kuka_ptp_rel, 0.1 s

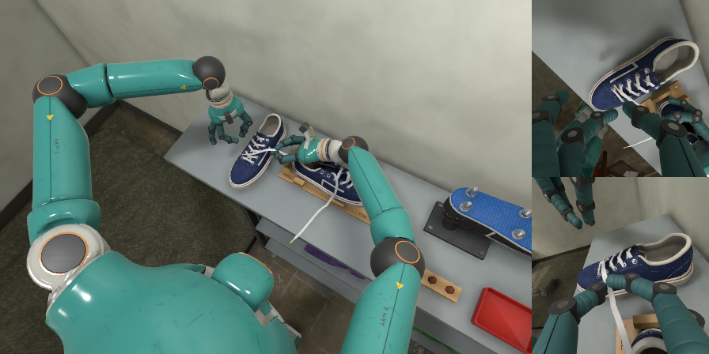R joints 76 16 -71 46 138 -53 22, 514 162 884, -15 86 -48, 97 3 -26, 14, tips 0 -17 146, 12 -8 133, -12 37 146. L joints 87 72 -81 100 -80 74 5, 471 266 944, 1 -10 -99, 78 -62 7, 35, tips 0 11 145, 12 -72 146, -12 -10 146. Torso joints 484. Base. Camera 144 -131 1693, 31 31 -90, 54 -84 -10

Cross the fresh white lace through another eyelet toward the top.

R: GRIP(13.3)
L: GRIP(36.9)
